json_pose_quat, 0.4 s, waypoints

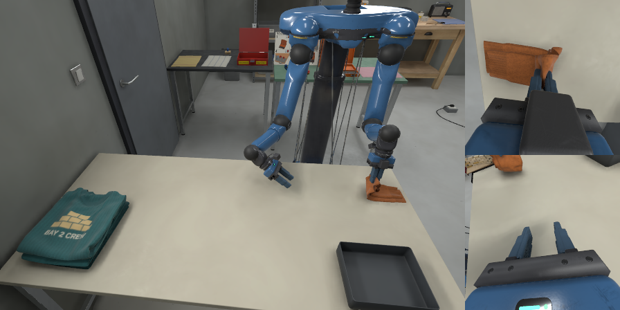R 553 -269 56, 26 81 -53, 95 -30 0, 45. L 547 113 83, 26 -6 -96, -6 -100 4, 10. Base. Camera 1444 -433 907, -78 -9 -62, -9 100 -3
{"right": {"position": [0.553, -0.269, 0.056], "rotation": [0.285, -0.706, -0.517, -0.392], "gripper": 0.045}, "left": {"position": [0.547, 0.113, 0.083], "rotation": [0.026, 0.990, -0.027, 0.133], "gripper": 0.010}, "base": [0.000, 0.000, 0.000]}

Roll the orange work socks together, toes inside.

{"left": {"position": [0.546, 0.093, 0.093], "rotation": [0.110, 0.984, -0.024, 0.137], "gripper": 0.005}}
